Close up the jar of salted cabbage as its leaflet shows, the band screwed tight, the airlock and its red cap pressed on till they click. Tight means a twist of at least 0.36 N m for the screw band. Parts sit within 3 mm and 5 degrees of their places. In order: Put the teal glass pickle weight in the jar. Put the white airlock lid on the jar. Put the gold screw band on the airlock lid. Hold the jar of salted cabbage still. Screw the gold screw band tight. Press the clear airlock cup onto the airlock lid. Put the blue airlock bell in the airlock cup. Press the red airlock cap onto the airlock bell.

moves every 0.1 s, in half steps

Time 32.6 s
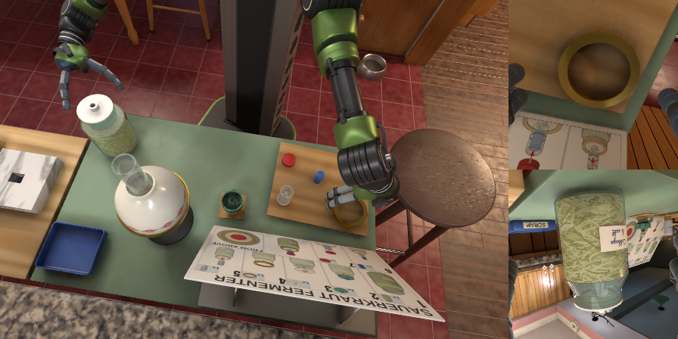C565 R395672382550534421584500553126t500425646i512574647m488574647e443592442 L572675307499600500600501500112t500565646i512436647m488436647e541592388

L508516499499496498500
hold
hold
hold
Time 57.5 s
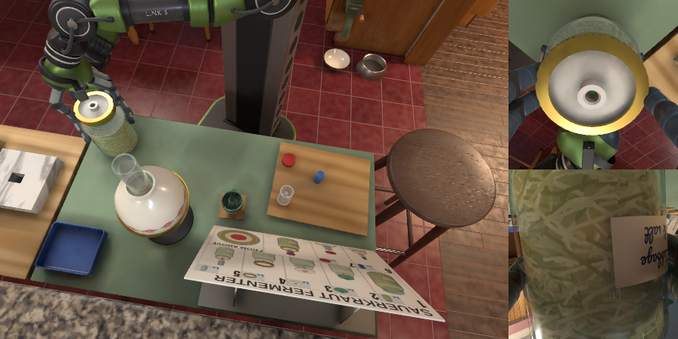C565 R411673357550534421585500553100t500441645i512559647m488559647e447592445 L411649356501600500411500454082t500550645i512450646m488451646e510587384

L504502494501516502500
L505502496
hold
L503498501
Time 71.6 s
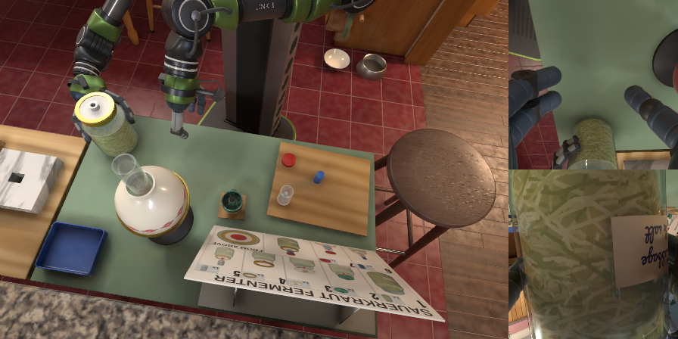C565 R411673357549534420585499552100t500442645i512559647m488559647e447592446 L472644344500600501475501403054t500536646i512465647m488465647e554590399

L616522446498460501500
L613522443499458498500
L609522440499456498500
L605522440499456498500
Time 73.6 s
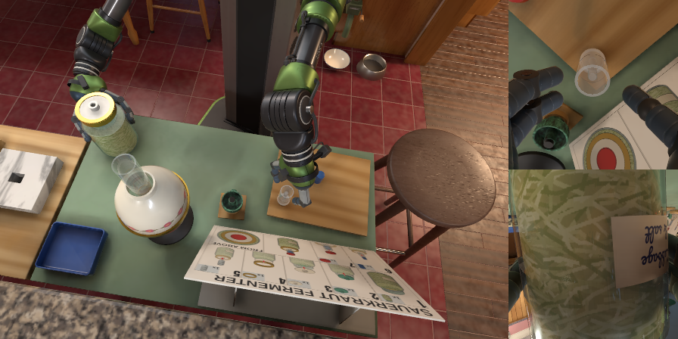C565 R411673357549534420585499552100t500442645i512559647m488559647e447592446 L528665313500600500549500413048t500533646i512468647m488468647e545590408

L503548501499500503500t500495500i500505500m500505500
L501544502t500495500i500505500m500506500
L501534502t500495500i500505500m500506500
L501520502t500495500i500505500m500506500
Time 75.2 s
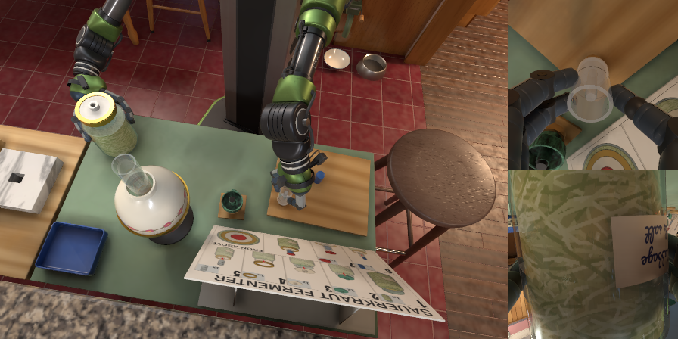C565 R411673357549534420585499552100t500442645i512559647m488559647e447592446 L528672313499600500549500413025t500521645i512479646m488480647e545590407

L499454503
L492432508500504500500
L478420515500510500500
L456426531500518500500
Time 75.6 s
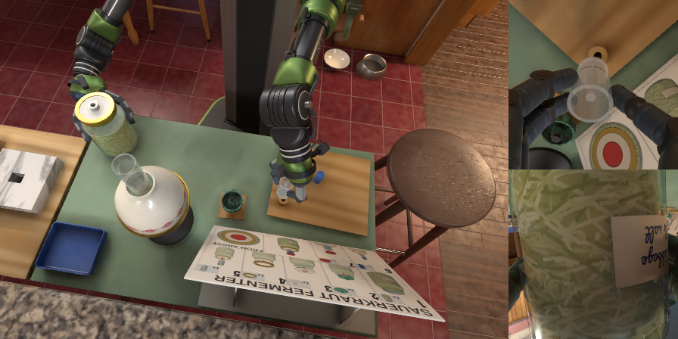C565 R411673357549534420585499552100t500442645i512559647m488559647e447592446 L525660314500600499546500411025t500521645i512479646m488480647e546590409

L436438544500528500500t500479491i500517494m500518493
L419450555500536500500t500477490i500519493m500520492
L408456560500542500500t500475488i500521492m500522491
L405462563500544500500
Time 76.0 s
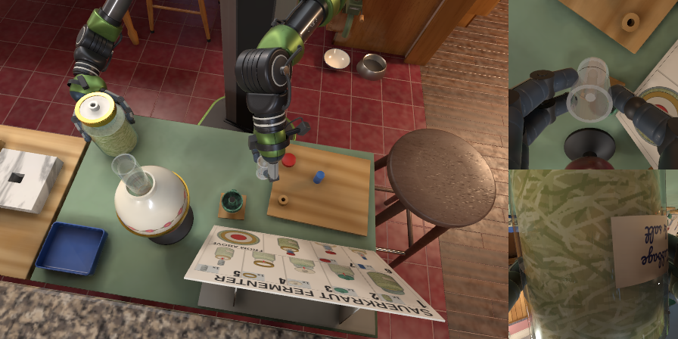C565 R411673357549534420585499552100t500442645i512559647m488559647e447592446 L510651323500600499525499403024t500520644i512479646m488479647e553589413

L402462562501544502500t500475489
L402464562503544501500m500523491
L400462561503544501500
L397462560503544501500
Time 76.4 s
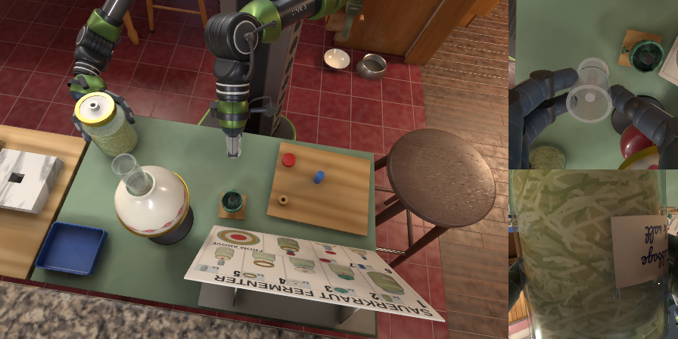C565 R411673357549534420585499552100t500442645i512559647m488559647e447592446 L492644334501600499498499400024t500520644i512479646m488479647e559588408

L394462559503544501500
L391460556501544502500
L388458553501542502500
L387458551501538502500
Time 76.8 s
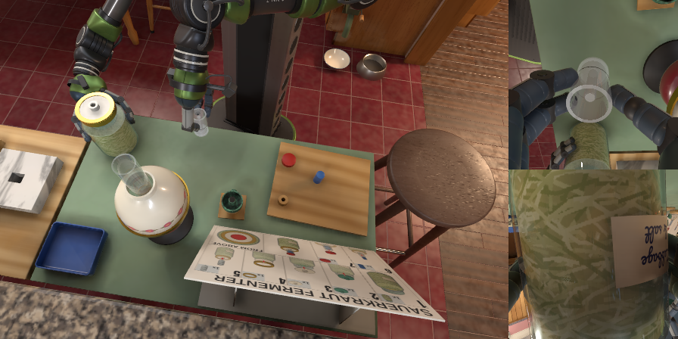C565 R411673357549534420585499552100t500442645i512559647m488559647e447592446 L473637344500600499472499404024t500520644i512479646m488479647e556590400

L386458549503534501500
L385460547503530501500
L385460545503528501500
L383462542501526502500
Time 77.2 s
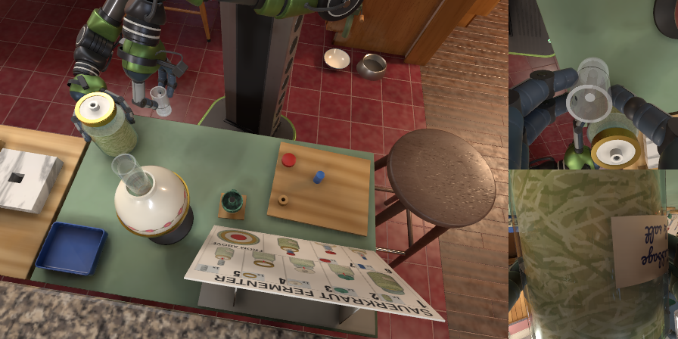C565 R411673357549534420585499552100t500442645i512559647m488559647e447592446 L452630352500600500454500411024t500520644i512479646m488479647e543592392

L381464536501522502500t500478491i500519492m500521492
L377470527501518502500t500481493i500517493m500519493
L376478519500516500500t500484494i500515494m500517494
L376490510500512500500t500481493i500517494m500519493
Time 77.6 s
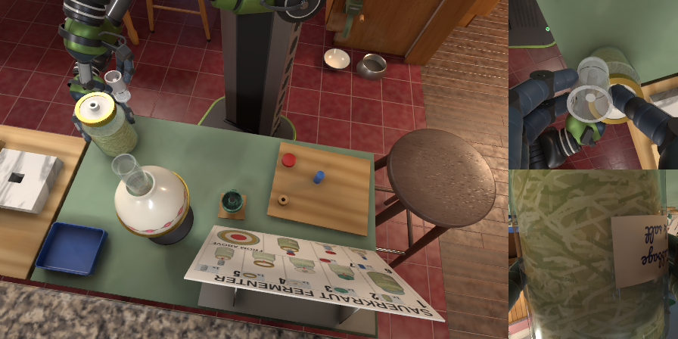C565 R411673357549534420585499552100t500442645i512559647m488559647e447592446 L429626356501600499444500417024t500521645i512479646m488480647e523590388

L382498503501510502500t500478491i500519493m500521492
L404510503501506502500t500475489i500521492m500523491
L432518504501506502500
L466516506
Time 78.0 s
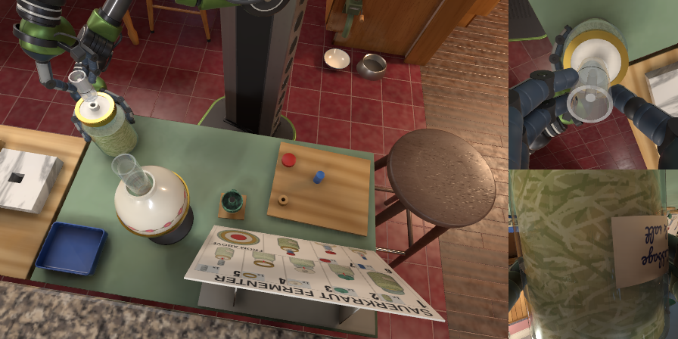C565 R411673357549534420585499552100t500442645i512559647m488559647e447592446 L412628356501600500440501420024t500521644i512480646m488480647e507586386

hold
Lt500478491i500519493m500521492
Lt500483494i500515495m500516494
hold
L502500499
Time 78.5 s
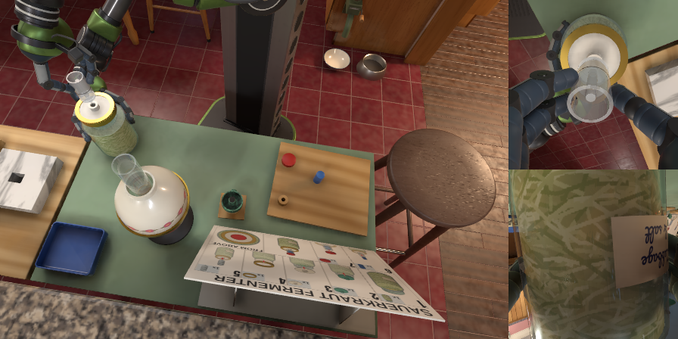C565 R411673357549534420585499552100t500442645i512559647m488559647e447592446 L411628357500600500440500420024t500521645i512479646m488480647e506585386

L501502497502500499500
L502506495503500497500
L504508494505500496500
L505512496
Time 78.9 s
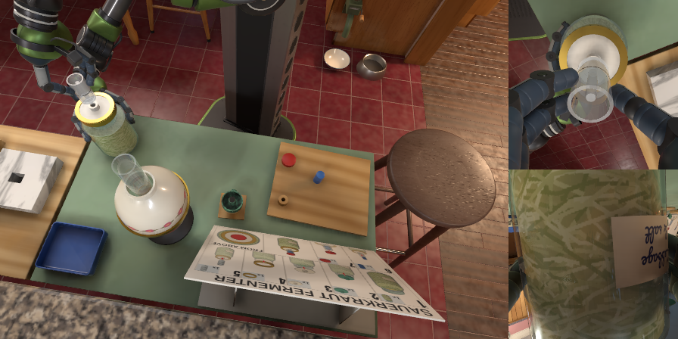C565 R411673357549534420585499552100t500442645i512559647m488559647e447592446 L411629356502600502440502420024t500521645i512479646m488480647e505585385

L504512498501500497500
L504512500
L503512501
L503512501
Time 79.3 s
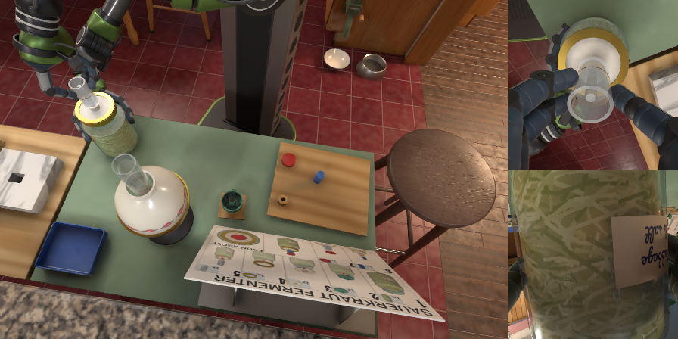C565 R411673357549534420585499552100t500442645i512559647m488559647e447592446 L411631356503600502440503420024t500521645i512479646m488480646e505585385

L504516500t500481493i500516494m500518493
L504520500t500478491i500518493m500520492
L506524500t500475489i500520492m500522491
L506528500t500474488i500519493m500521492
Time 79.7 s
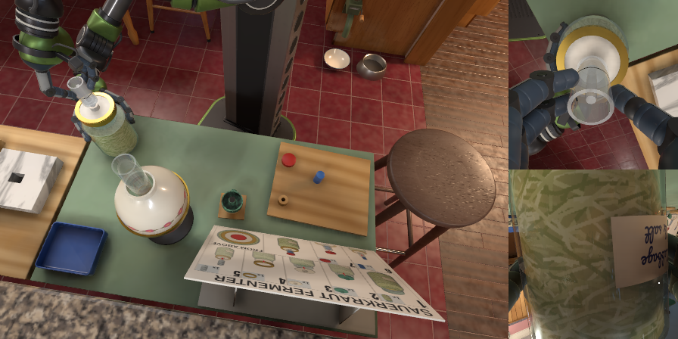C565 R411673357549534420585500552100t500442645i512559647m488559647e447591446 L411632356502600502440503420024t500521644i512480645m488480646e504584385

L502498499500500500500
hold
hold
hold
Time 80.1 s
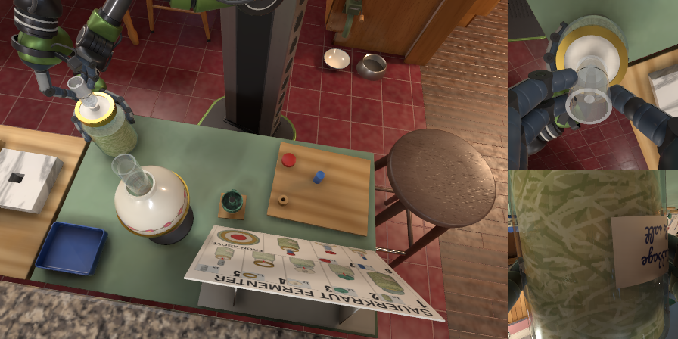C565 R411673357549534420585499552100t500442645i512559647m488559647e447592446 L410632355503600502440504420024t500520644i512479645m488479646e504584385

hold
hold
L503502501
L503504501
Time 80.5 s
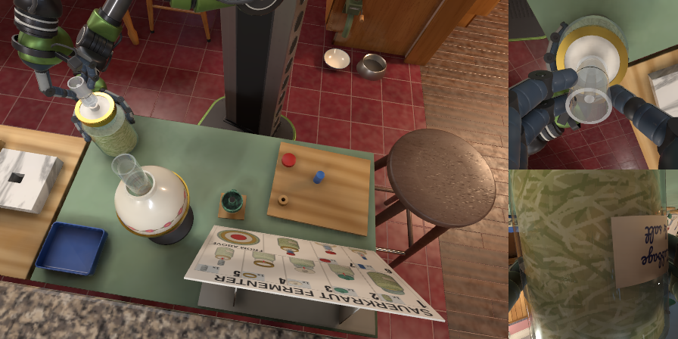C565 R411673357549534420585499552100t500442645i512559647m488559647e447592446 L410632356503600502440503420024t500520644i512479645m488479646e504584385

hold
hold
L504506500
L504504500
L504502498
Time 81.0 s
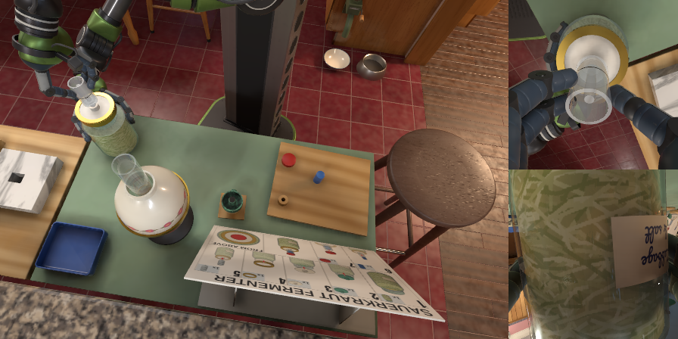C565 R411673357549534420585499552100t500442645i512559647m488559647e447592446 L410632356502600502440503420024t500520644i512479645m488479646e504584385

hold
L502500499
L501498502
L501500502
L502498504
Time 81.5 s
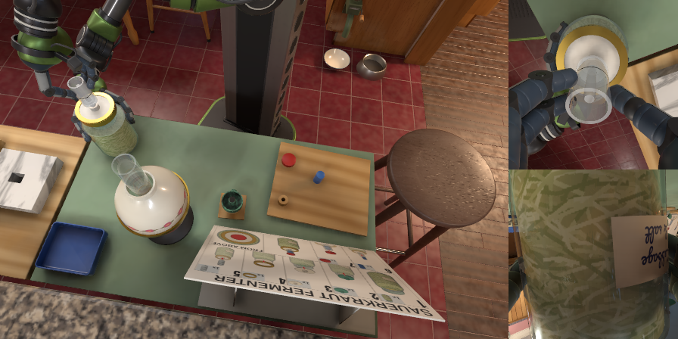C565 R411673357549534420585499552100t500442645i512559647m488559647e447592446 L410632355503600502440503420024t500520644i512479645m488479646e504584385

Lt500478491i500519494m500521493
L503500503
L503502503t500483494i500515496m500517495
L503506503i500515495
